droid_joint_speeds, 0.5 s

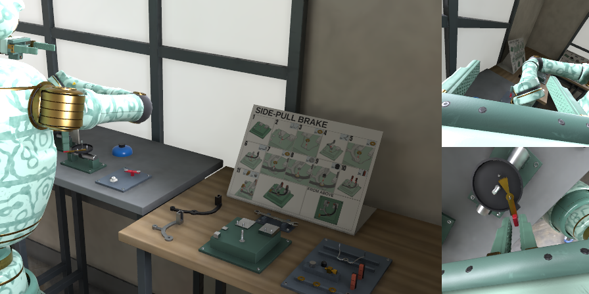R joints 83 11 -84 104 -144 119 100, 397 15 923, -1 1 -100, -76 -66 0, 14. L joints 56 52 -24 120 -75 57 -39, 452 118 1223, 20 -98 -7, -97 -20 12, 110. Torso joints 306. Base. Camera -1049 -1130 1647, 86 35 -37, 39 -92 2

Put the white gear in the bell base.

[0.15, 0.14, 0.06, 0.19, 0.16, -0.02, -0.33, 0.58, 0.00, 0.00, 0.00, 0.00, 0.00, 0.00, 0.00, 0.00, 0.000, 0.000, 0.000, 0.000]
